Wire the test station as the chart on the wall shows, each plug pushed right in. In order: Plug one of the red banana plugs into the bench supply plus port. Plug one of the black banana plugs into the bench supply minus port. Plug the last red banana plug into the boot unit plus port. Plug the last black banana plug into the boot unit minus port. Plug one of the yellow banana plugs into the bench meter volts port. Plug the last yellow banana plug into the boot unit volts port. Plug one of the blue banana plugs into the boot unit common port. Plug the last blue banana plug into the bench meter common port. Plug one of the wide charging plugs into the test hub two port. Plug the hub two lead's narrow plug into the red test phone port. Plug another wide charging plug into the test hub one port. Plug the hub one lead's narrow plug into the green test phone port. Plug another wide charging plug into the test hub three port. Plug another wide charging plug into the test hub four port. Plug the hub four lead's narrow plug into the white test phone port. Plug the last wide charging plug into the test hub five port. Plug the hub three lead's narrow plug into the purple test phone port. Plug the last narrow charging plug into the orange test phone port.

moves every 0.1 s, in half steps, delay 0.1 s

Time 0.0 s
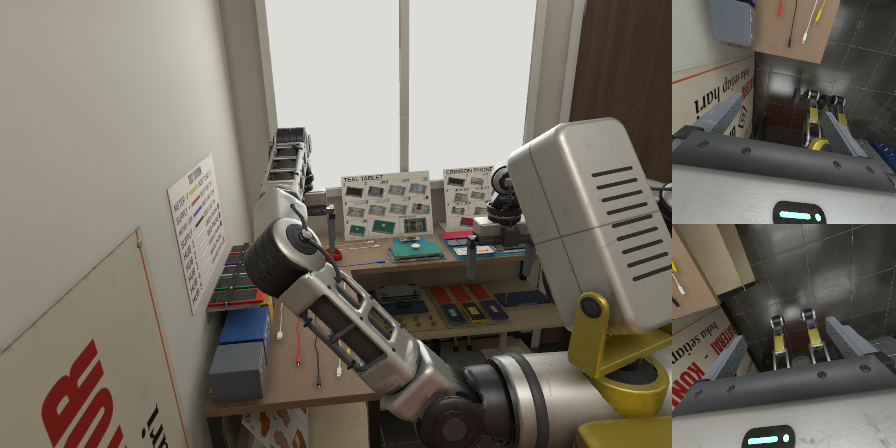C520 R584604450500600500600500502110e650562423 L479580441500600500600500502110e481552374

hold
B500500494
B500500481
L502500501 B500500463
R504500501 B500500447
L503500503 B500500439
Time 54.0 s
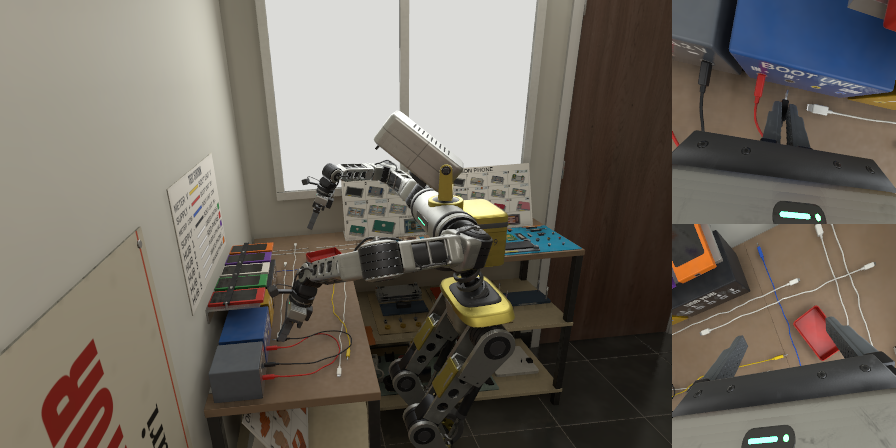C520 R470632630457590503507500600110e550595671 L452671498453588496492500600009e520591450

hold
hold
L494500500
L487500500
L485500500
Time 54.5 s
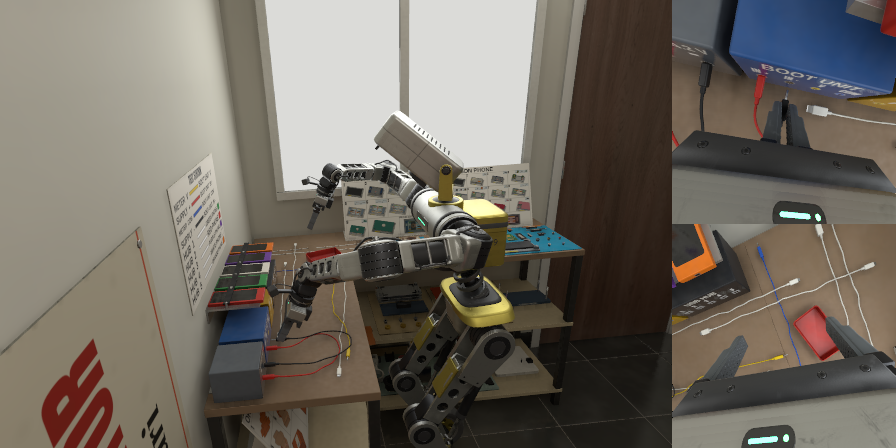C520 R470632630457590503507500600110e550595671 L451671498453588496492500600009e519591450

L485500498
L483500499
L479500498501500502500
L472498498
L470498496
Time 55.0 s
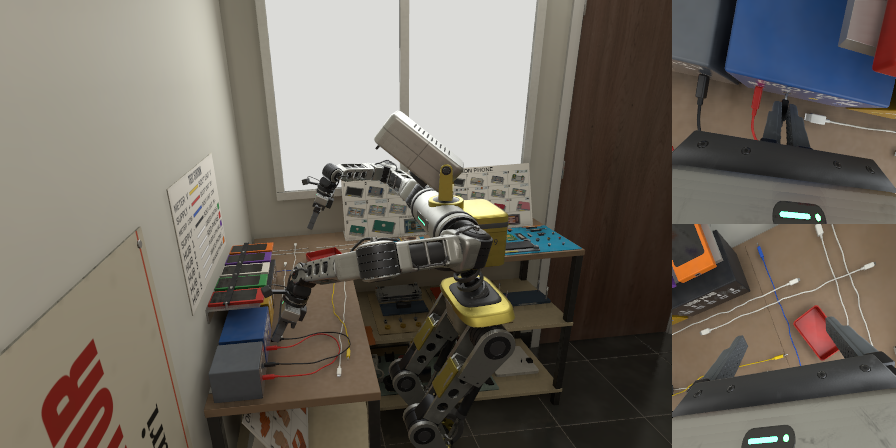C520 R470632630457590503507500600110e550595671 L447671497453588497493500600009e518593452

L472500498
L482500497
L491500498
L498500499
L499498498
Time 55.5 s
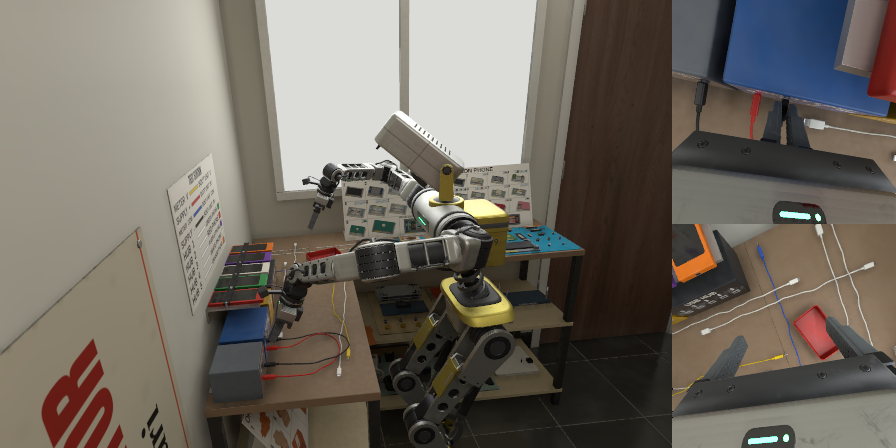C520 R470632630457590503507500600110e550595671 L446671497454588497493500600009e518593453

hold
hold
hold
R501500496498500501500
R500502492494502500500
R499504484489504499500
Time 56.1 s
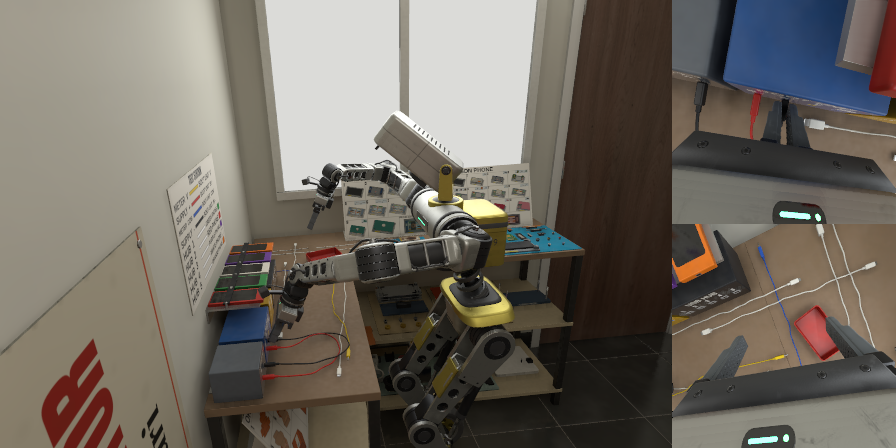C520 R470632629457590502507501600110e550595671 L446671497453588497493500600009e518593452

R500504473483508499500
R501504462477510499500
R502504456470512498500
R503502447465514496500
R503500439458518493500
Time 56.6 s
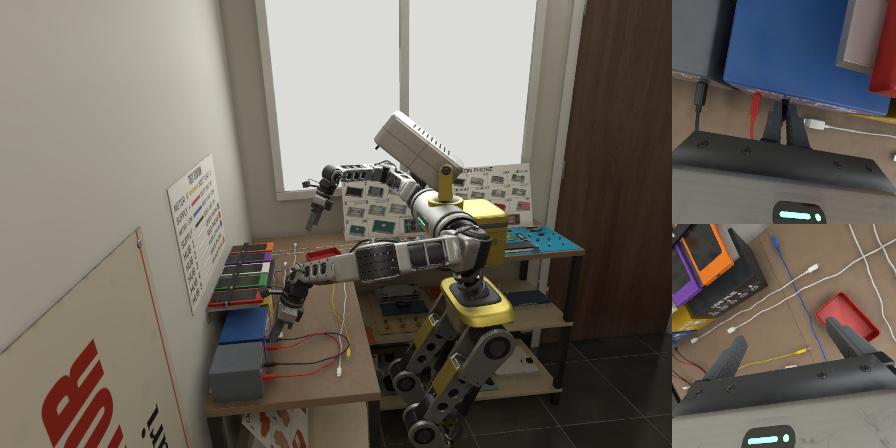C520 R470633620458590487516521596110e549596671 L446671497453588497493500600009e518593452

R503496430454520491500
R505490426446524487500e498496499
R506484421441528482500e498496499
R507476419437532477500e498496499
R505470417433536472500e495496497
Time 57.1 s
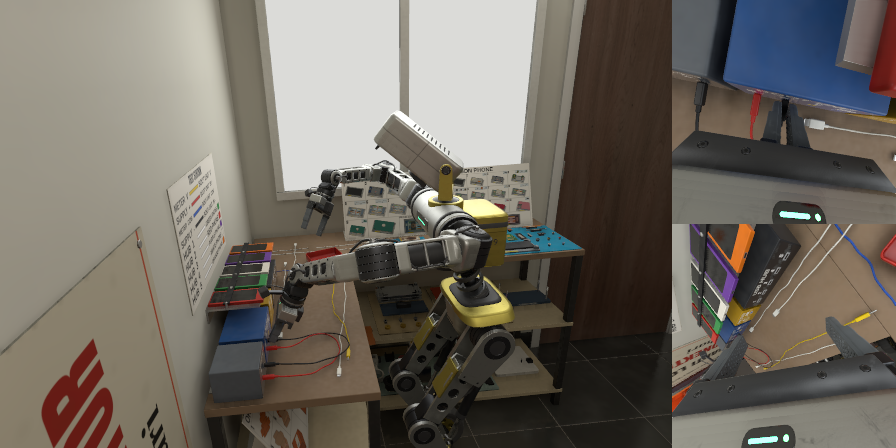C520 R471631601462581455541559570110e548595671 L446671497453588497493499600009e518593452

R503460418429540464500e493498498 Le499492504
R498454423425542457500e493500498
R494446431421546450500e496500499
R487440441419548444500e496502499
R480438452415548437500e496500499
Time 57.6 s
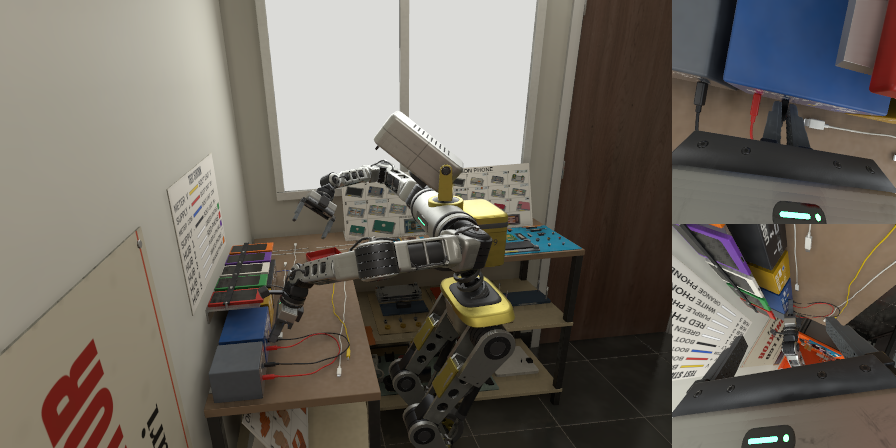C520 R471619580463552423581559501110e546595670 L446671497453588497493499600009e518592452

R469438465413550432500
R459440481412550426500
R451448496410550420500
R443458512407552417500
R438474529406554415500
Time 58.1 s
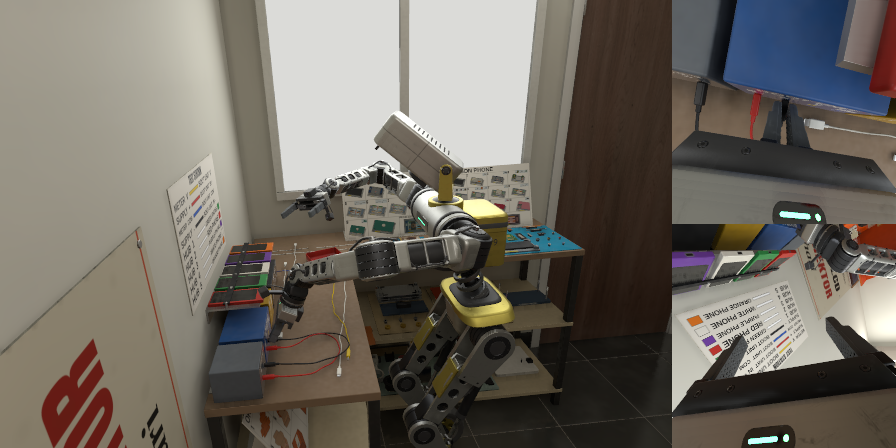C520 R460604575446515417578472444110e543595669 L446671497453588497493499600009e518592452

R437490539406554415500
R441498542407552417500
R454504536409548423500
R466506527412544428500e485490492
R477510521413542432500e485484490
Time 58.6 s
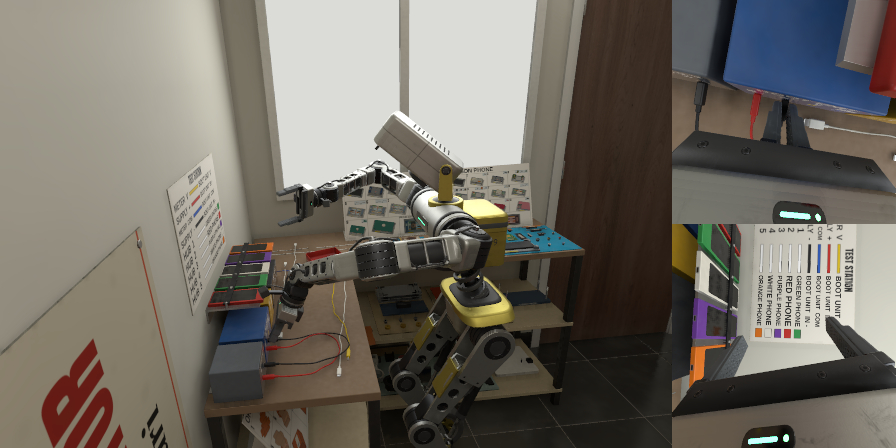C520 R445602584418506443502401485110e541594668 L446671497453588497493499600009e518592453

R485518519416544433500e484478488
R494530521418546434500e483478486
R502540520423548437500e483482486
R511548522428550440500e486484487
R521552521434552444500e488482489
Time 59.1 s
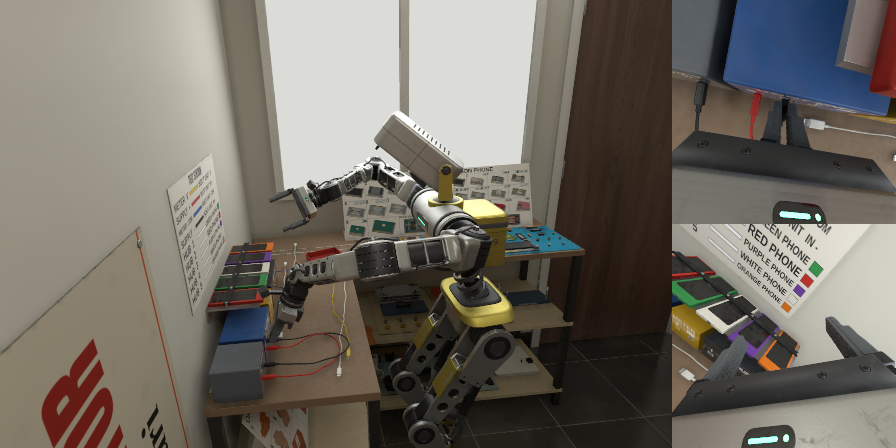C520 R443610589409527469459435564110e536589664 L446671497453588497493499600009e518592453

R529554521441556447500e486482487
R537556520447558449500e486482487
R545556520453558453500e488484489
R554552520460558457500e488484487
R558548520465558460500e490484486
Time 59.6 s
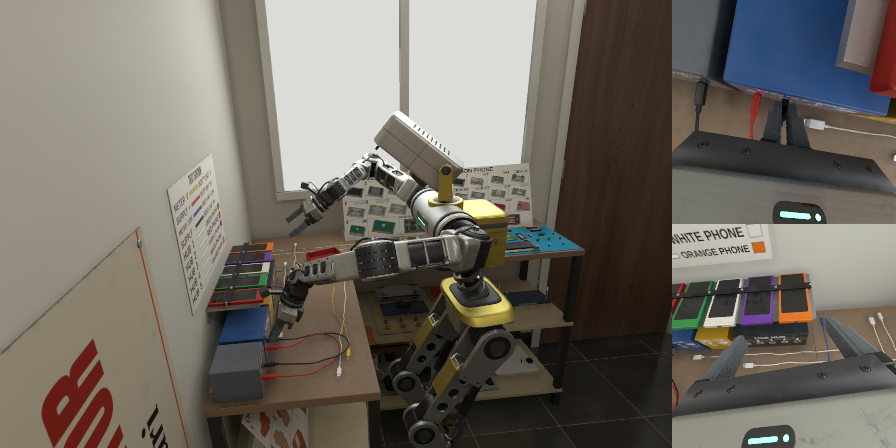C520 R453624595420559494487493599110e533585661 L446671497453588497493499600009e518592453

R560542520473556464500e490484488
R562536519478554467500e490488488
R562530519483552472500e490488486
R560524520488548474500e492488486
R558520519493544477500e493488490
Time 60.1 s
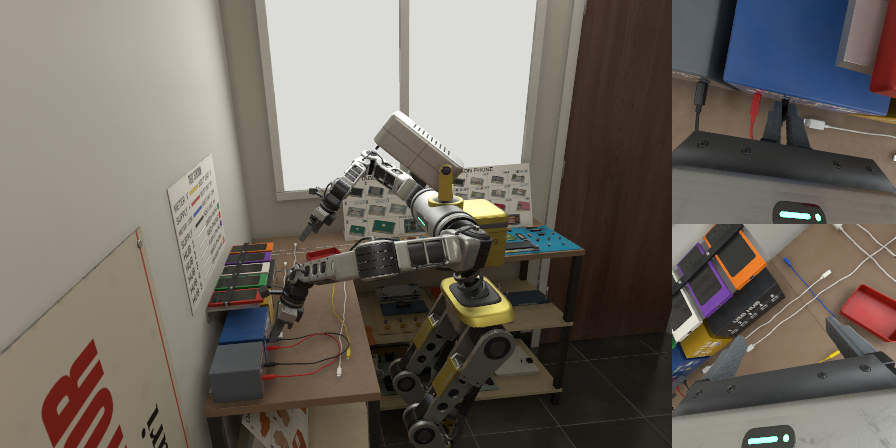C520 R469634601443581514538511592110e531581658 L446671497453588497493499600009e518592453

R555514517496540480500e495486489
R551510516499538484500
R546506514500532487500
R539504512501526489500
R532502511502522491500
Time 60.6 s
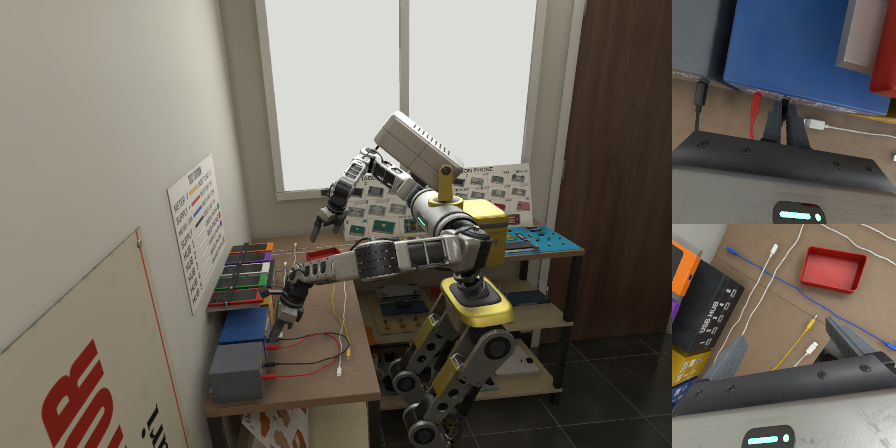C520 R483637605463589528568505573110e530578656 L446671497453588497493499600009e518592453

R526502509502518493500
R518500505503514495500
R511500503503508495500
R505500503501504498500
R502500501
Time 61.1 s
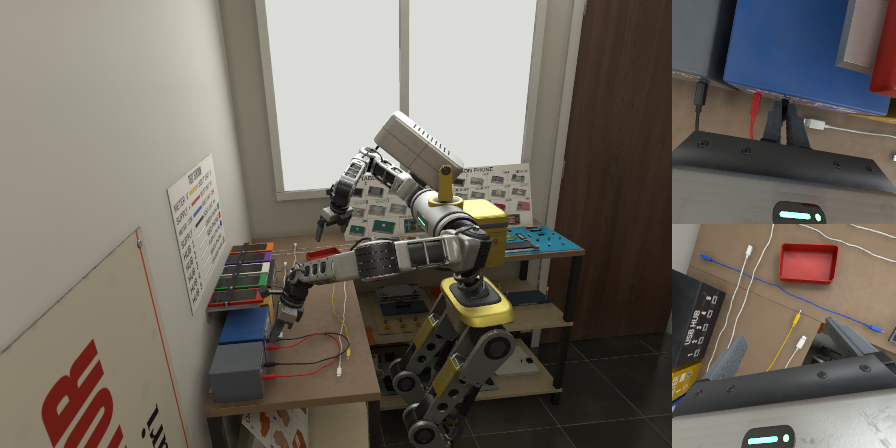C520 R488638607472590534577500564110e529577655 L446671497453588497493499600009e518592453

hold
hold
L500500500500500500500
hold
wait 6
R500502500500502500490 L500500500500500500512
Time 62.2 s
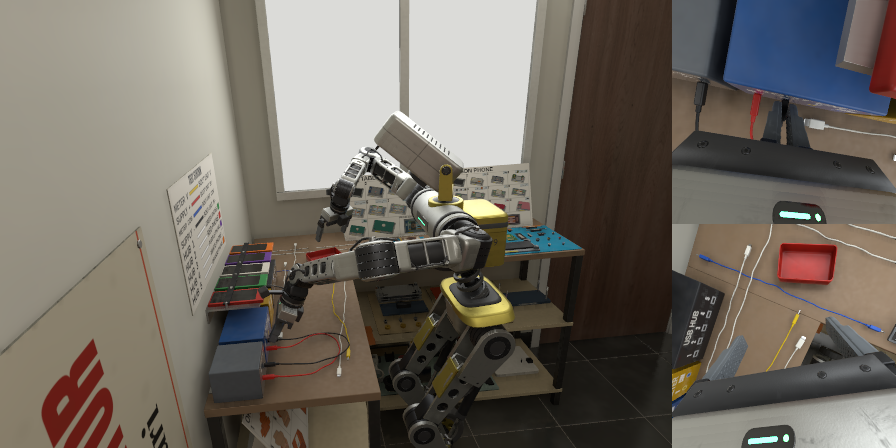C520 R488638607472590534577500564110e529577655 L446671497453588497493499600009e518592453

R501514504500508500500
R500528508501516502481 L502496499
R500542513502524501500 L515482500
R500552515502530501481 L529464498
R503558516502534501500 L540452480498498501500
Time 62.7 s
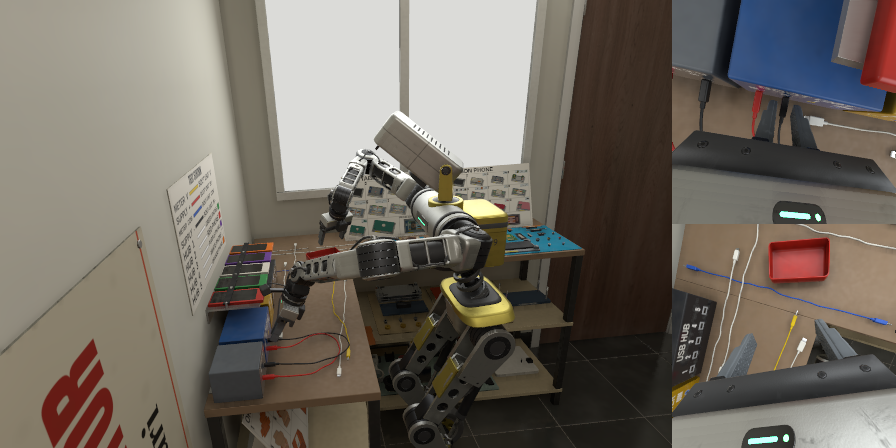C520 R488645609477590538585500552067e527579654 L448669497453588497493499600021e518591452

R503560516502534501481 L547448455500496500500
R501560516502534501500e477518486 L550450435499494498500e559470439
R501562516502536501482 L551452425499494496500e567472439
R501560516502534501500 L549452419501492496500e574482439
R502560514502532501493e482546497 L549452419501492496500e578492440
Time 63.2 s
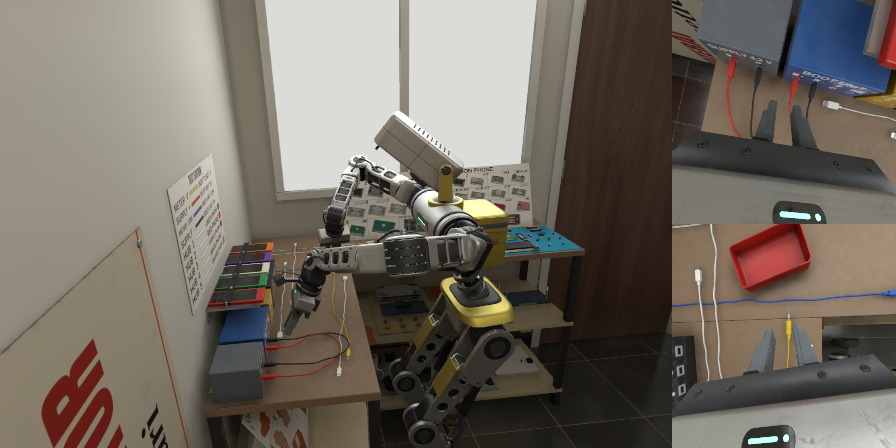C520 R489661613490588546598500522026e520585650 L460655483453588495489500599021e532584438

R503552510502524501500e485546500 L551454418501494496500e581510441
R502544508500516500500e489530497 L551454418499494498500e585526442
R499524504500508500500e495512497 L551452416499492498500e583524451
L551454416499492496500
L547454419501494496500
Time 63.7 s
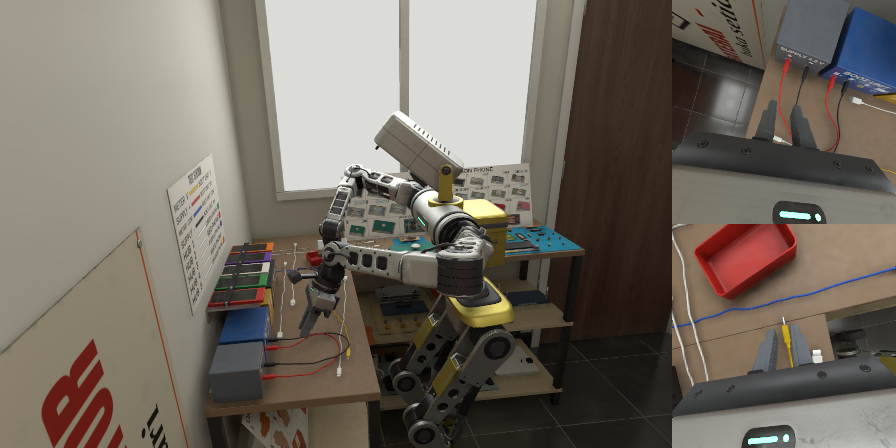C520 R489672616498588548600500505019e516593649 L474642461455589492482499598021e554587423

L546456424501494496500
L538464437499494498500
L526474455499496498500
L514486475
hold
